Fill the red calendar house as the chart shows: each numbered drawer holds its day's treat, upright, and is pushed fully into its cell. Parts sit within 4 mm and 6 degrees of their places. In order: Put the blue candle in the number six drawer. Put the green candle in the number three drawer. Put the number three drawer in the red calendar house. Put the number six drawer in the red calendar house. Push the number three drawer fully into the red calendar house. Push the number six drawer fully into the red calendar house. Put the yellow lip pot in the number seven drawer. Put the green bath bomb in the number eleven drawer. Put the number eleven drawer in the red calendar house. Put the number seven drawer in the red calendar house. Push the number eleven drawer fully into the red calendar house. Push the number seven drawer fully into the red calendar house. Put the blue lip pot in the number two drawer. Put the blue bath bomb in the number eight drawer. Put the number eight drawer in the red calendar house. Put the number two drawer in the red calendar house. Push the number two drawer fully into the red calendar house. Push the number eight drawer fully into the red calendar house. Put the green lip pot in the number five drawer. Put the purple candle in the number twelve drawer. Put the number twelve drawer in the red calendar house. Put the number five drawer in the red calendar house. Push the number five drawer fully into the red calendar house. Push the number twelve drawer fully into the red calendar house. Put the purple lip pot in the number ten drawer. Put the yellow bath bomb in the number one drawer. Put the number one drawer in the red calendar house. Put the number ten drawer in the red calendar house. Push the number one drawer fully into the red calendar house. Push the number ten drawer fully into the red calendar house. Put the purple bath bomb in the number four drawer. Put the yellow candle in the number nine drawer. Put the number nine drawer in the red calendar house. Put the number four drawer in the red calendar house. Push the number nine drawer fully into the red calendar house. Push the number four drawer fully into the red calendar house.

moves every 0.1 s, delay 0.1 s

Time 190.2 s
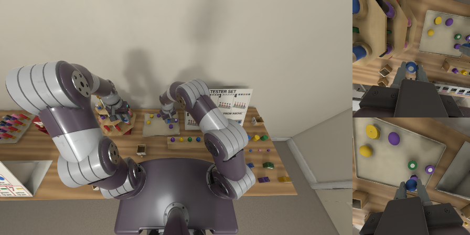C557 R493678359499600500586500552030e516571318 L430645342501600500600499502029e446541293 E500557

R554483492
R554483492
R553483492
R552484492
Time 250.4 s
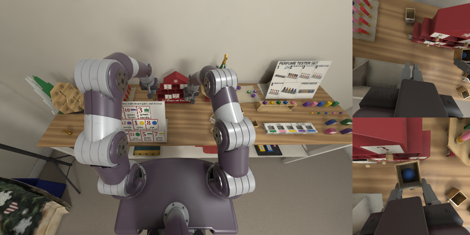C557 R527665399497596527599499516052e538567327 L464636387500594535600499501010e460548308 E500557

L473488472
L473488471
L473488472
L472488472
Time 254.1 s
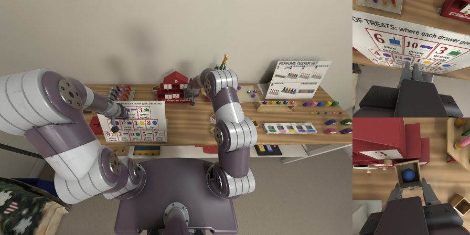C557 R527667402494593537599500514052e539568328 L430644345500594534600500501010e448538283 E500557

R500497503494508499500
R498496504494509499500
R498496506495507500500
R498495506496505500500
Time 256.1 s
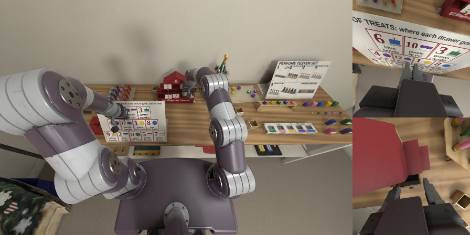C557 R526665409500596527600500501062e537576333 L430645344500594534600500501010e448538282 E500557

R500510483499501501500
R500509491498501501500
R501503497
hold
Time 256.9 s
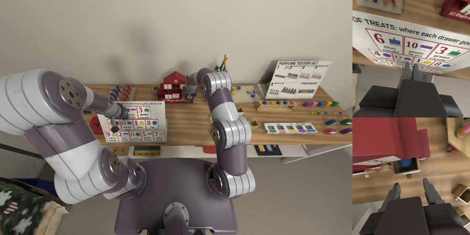C557 R526668402499597526600501501062e537572331 L430644345500594534600500501010e448538283 E500557

R500500499500500500460
R500499499500500500481
hold
hold
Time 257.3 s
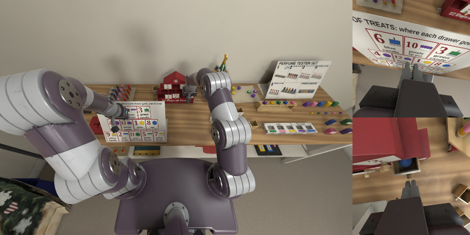C557 R525669402499597525600501501003e537573330 L430645345500594534600500501010e448538282 E500557

R501499502
R501499508
R501499512
R500499513
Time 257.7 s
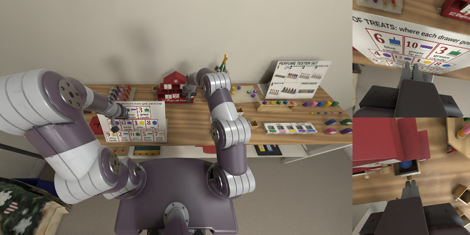C557 R526668404499597525600501501003e537574331 L430644345500594534600500501010e448538283 E500557

R500499513
R500499513
R500499510
R500499505
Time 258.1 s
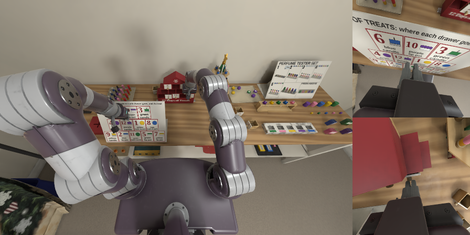C557 R526668409499597525600501500003e537579334 L430644345500594534600500501010e448538282 E500557

hold
hold
hold
R500495486499498499500 L500485499
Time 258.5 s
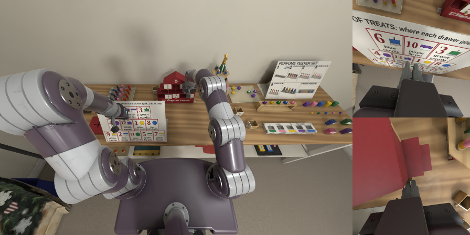C557 R526668411499597525600501501003e537580335 L430644345500594534600500501010e448538283 E500557

R499490470497495499500 L500468499
R498484455494492499500 L500455498
R498478446491490498500 L501451498
R498476443488489498500 L500454498
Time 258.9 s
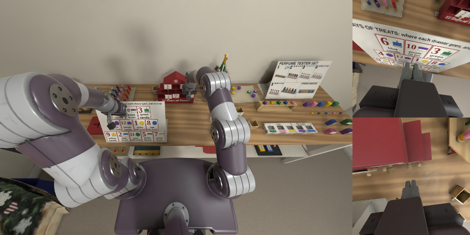C558 R525666403499597522600500505003e537571329 L430636344500594534600500501010e451535275 E500557

R498476444487489498500 L500463499
R498479450488490498500e500485486 L500478501e503494494
R499483459491492498500e500479483 Le500496500
R500490475494495499500
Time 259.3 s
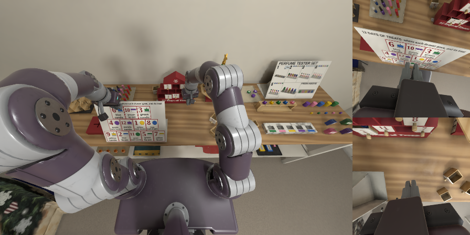C557 R524656379500600506598499522003e537559320 L430619345499594534600500501010e454532268 E500557

R500496489497498500500
hold
hold
L501498498
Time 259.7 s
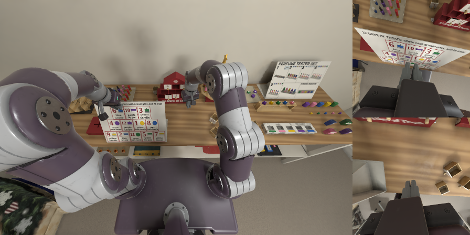C557 R523654373500600501596500526003e537556317 L430619345499594534600500501010e454533269 E500557

hold
R500499498
R500499498
hold
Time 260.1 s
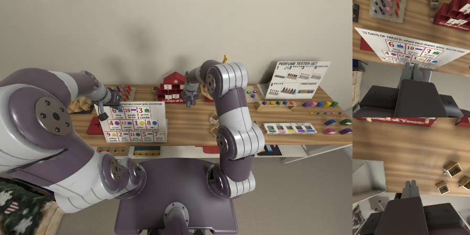C557 R523654373500600501596500526003e537556317 L430619345499594534600500501010e454533268 E500557

hold
B501499500
B503495500
B506488500
L502499500 B509482500
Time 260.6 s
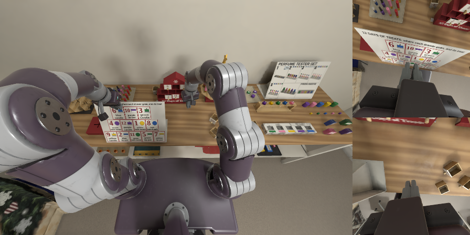C557 R524654373500600501596500526003e537556317 L430619345500594534600500501010e455533269 E500557

B512476500
R503500499 B515469501
B518463501
B521459501
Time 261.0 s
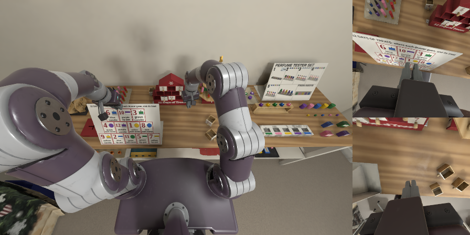C557 R524654373500600501597500526003e538555317 L430619345500594534600500501010e455533269 E500557

B524454500
B526449501
B527445501
L502499499 B529441501
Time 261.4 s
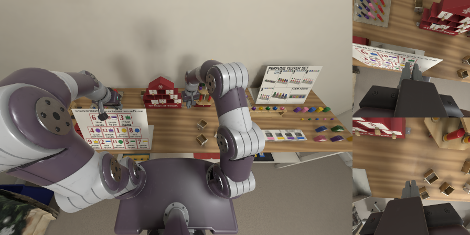C557 R524654372500600501596500526003e537555317 L430619345500594534600500501010e455533269 E500557

B531438500
B533436501
B533434501
B533434501
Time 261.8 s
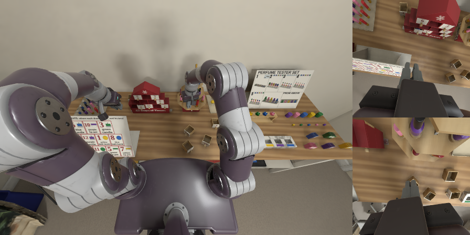C557 R524654373500600501596500526003e537555317 L430619345500594534600500501010e454533269 E500557

B534432501
B534433501
B534432501
B533434501
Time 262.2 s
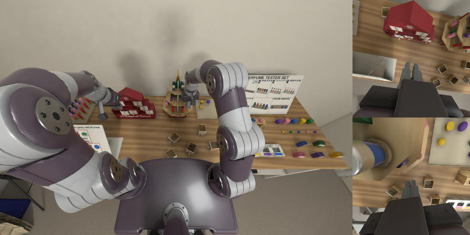C557 R523654372500600501596500526003e537555317 L430619345500594534600500501010e454533268 E500557

B532437501
B531439501
B529442500
B527446500
